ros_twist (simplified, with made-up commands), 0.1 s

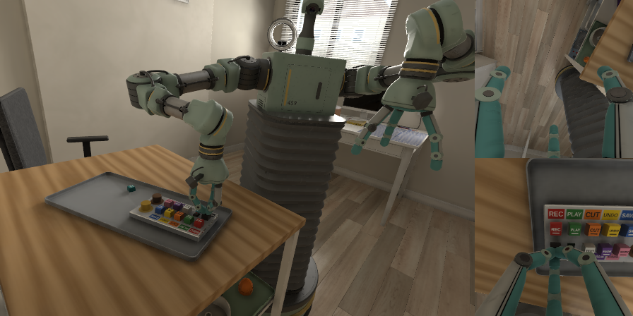R 420 -348 53, 1 0 -100, -86 -51 -1, 0, tips 0 -4 146, 6 6 146, -8 6 147. L 534 30 275, 0 0 -100, 0 -100 0, 142, tips 0 82 147, 71 -41 147, -71 -41 147. Base. Camera 986 -390 419, -92 17 -35, 15 98 10

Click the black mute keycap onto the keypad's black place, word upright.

right_twist: {linear: {x: 0.001, y: -0.006, z: 0.024}, angular: {x: 0.00, y: 0.00, z: 0.00}}
right_gripper: {position: 0.012}
right_thumb: {thumb_x: 0.000, thumb_y: 0.035, thumb_z: -0.034}
right_index: {index_x: -0.046, index_y: -0.021, index_z: -0.054}
right_middle: {middle_x: 0.053, middle_y: -0.037, middle_z: -0.063}
left_twist: {linear: {x: 0.000, y: 0.000, z: 0.000}, angular: {x: 0.00, y: 0.00, z: 0.00}}
left_gripper: {position: 0.142}
left_thumb: {thumb_x: 0.000, thumb_y: 0.000, thumb_z: 0.000}
left_index: {index_x: 0.000, index_y: 0.000, index_z: 0.000}
left_middle: {middle_x: 0.000, middle_y: 0.000, middle_z: 0.000}
cmd_vel: {linear: {x: 0.000, y: 0.000}, angular: {z: 0.00}}
